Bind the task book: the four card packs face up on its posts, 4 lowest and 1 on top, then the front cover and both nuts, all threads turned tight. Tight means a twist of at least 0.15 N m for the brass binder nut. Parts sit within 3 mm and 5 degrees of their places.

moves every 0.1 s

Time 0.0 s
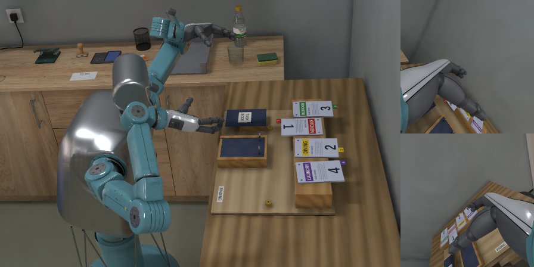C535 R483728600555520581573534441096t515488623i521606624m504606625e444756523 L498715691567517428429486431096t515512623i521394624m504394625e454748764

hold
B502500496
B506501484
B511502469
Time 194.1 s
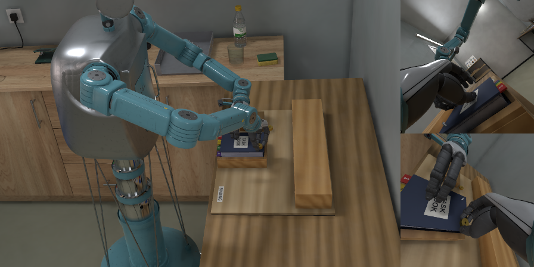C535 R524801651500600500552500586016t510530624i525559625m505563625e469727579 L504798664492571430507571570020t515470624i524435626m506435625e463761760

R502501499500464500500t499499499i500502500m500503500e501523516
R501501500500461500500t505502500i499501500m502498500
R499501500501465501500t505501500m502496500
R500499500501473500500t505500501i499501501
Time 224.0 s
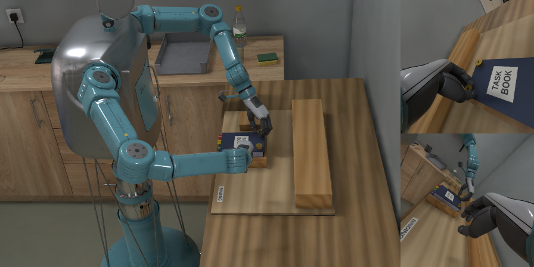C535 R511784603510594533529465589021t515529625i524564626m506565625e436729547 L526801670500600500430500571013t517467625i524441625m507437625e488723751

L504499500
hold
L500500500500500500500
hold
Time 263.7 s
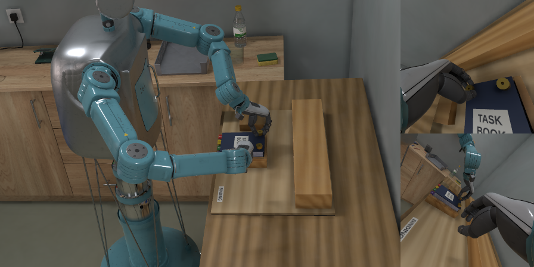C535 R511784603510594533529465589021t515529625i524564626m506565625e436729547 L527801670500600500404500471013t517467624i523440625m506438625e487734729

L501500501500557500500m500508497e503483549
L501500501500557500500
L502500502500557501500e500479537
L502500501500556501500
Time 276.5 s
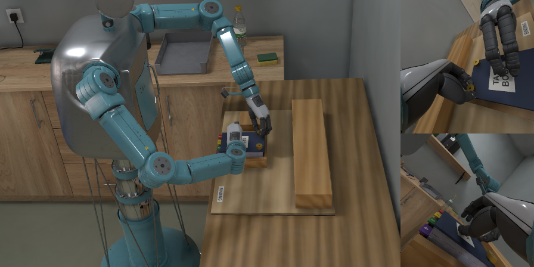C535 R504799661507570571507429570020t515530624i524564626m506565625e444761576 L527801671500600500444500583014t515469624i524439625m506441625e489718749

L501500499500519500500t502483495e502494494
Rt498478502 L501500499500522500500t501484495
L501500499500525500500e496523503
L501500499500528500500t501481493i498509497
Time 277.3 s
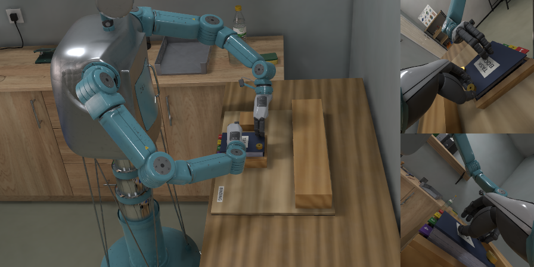C535 R504799661507570571507429570020t515530624i524564626m506565625e444761576 L527801670500600500518500598013t516468624i523439625m506442625e488730743

L500500499500525500500
L500500499
hold
Lt500482494i499510497m500506497
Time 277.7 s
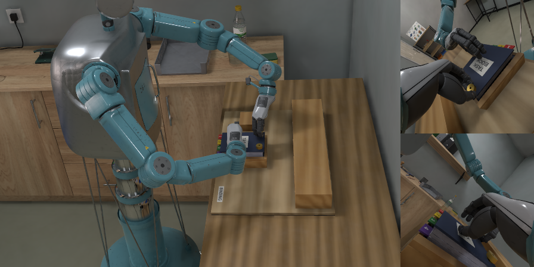C535 R504799661507570571507429570020t515530623i524564626m506565625e444761576 L527801670500600499533501594013t516469624i523439625m506442625e488732736

Lt499485495i499508497m500505497
Rt498479502 L500500499500501500500
hold
Lm499505498
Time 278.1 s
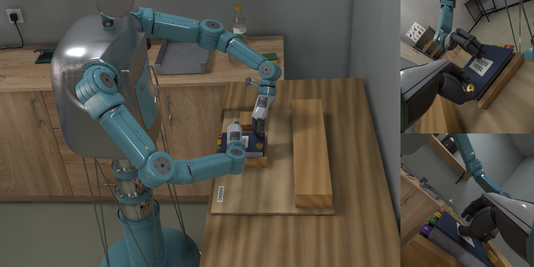C535 R504799661507570571507429570020t515530623i524564626m506565625e444761576 L527801670500600499534501594014t515469624i524439625m507441625e488732736

L501500500500499500500t501488497i499505499m500504499
Rt498479503 L501500500500494500500t500497499i500502499m500501499
L501500500501487500500t500501500i500499500m501500500
L501501500501473500500t500501500i500499500m500499500e501489527
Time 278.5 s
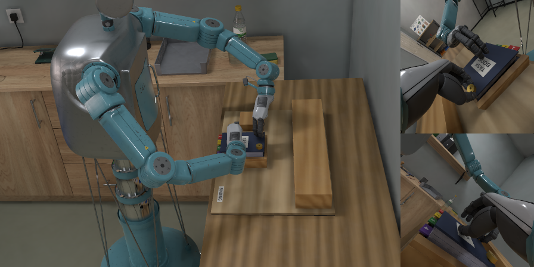C535 R504799661507570571507429570020t515530624i524564626m506565625e444761576 L527801670500600500526500597016t514470624i524439625m507440625e488731739

Rt498479502 L501500500500463500500t500501500i500498500m500498500
L500500501499464500500t501501500i500497500m500497500e502475524
L500500500499470500500t501505500i500494500m500492500
L501500500500473500500t501505500i500494500
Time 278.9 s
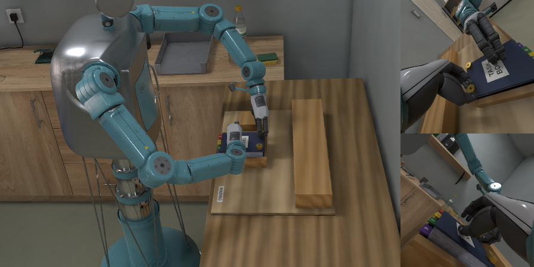C535 R504799661507570571507429570020t515530624i524564626m506565625e444761576 L527801670501600500473500596025t515474624i524434625m507435625e489722748

L500501500500475501500t500494500i500503500m500504500
L500500500499477501500t500493500i500503500m500505500e503484497
Rt498478502 L499501500499478501500e499505505
L501500500500480500500t500499500i500504500m500505500
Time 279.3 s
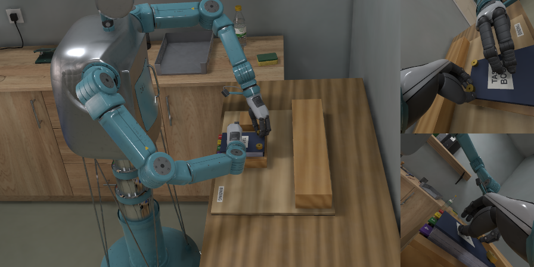C535 R504799661507570571507429570019t515530624i524564626m506565625e444761576 L526801670500600500447500585019t514471625i524436625m507438625e490716748

L502500500500488500500m499500500e497513507
L502500499500495500500
Rt498478501 Li500504500m500500499
hold
Lt501496499i499500500
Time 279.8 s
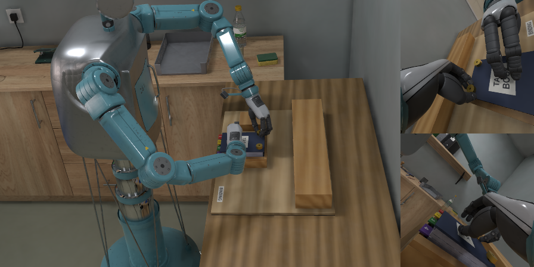C535 R504799661507570571507429570020t515530624i524564626m506565625e444761576 L527800670500600500438500579018t514472625i524440625m507438625e489719750

Rt498478502 L501501500500502500500t502486496i499504498m500505498
L501501500500506500500t503477493i498508497m499509497
L501500500500511500500t503473490i498511496m499511495
L501500500500517500500t503479493i498509497m499508496
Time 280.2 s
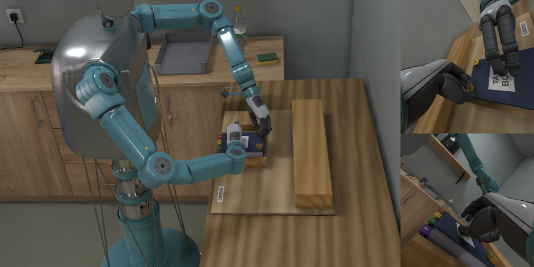C535 R504799661507570571507429570020t515529624i524564626m506565625e444761576 L527801671500600500443500582015t514469624i524439625m506440625e489718749

L501500499500521500500t502482494m500507497
L502500499500524500500t502484495i499509497e497517501
L501500499500527500500m500505498
L501500499500530500500t502479493i499511496m499507497
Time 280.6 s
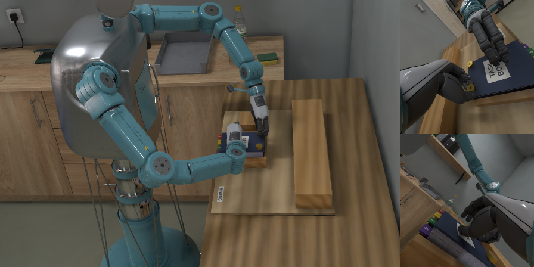C535 R504799661507570571507429570020t515529624i524564626m506565625e444761576 L527801671500600500475500597014t515469624i524439625m507441624e488722749

L500500499500532500500t502477492i498512496m499508496
Rt498479502 L500500499499532500500t502476491m499509496
L500500499500532500500
L500500499500528500500i498513495
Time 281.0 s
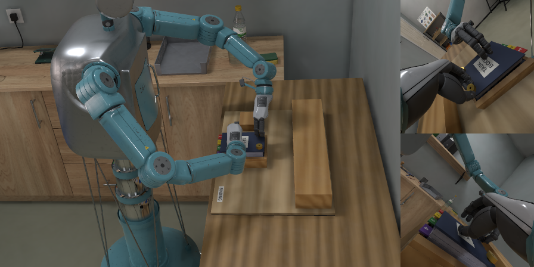C535 R504799661507570571507429570020t515530624i524564626m506565625e444761576 L527801670500600500520500598013t514468624i524439625m506441624e488731741

L500500499500516500500
L500500499
hold
hold
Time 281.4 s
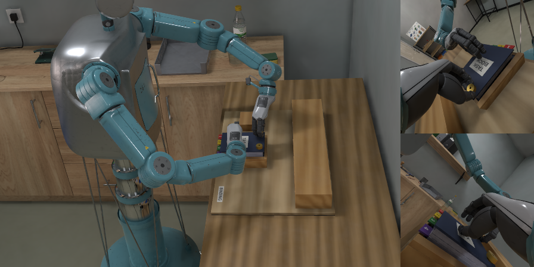C535 R504799661507570571507429570020t515530624i524564626m506565625e444761576 L527801670500600499534501594013t513468624i525440625m506441624e488732736

Rt499480503 L500500499501496500500t502486496i498507498m500505498
L500500500501489499500t500498500i500501500m500501500
L501500500501474499500t500501500i500499500m500499500e500490528
Rt498479502 L501500501500463500500t501501500i500498500m500498500
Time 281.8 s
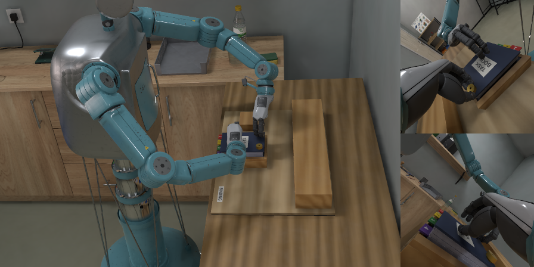C535 R504799661507570571507429570019t516531624i524564626m506565625e444761576 L527801670500600500523500597015t513469624i525439625m506441625e488730742

L500500501499463500500t501501500i500498500m500497500e502476526
L500500500499470500500t501502500i500498500m500497500
Rt498478501 L500500500500473500500t502506500i500494500m500493501e506469501
L500501500500475501500t502498500i499505500m501503501
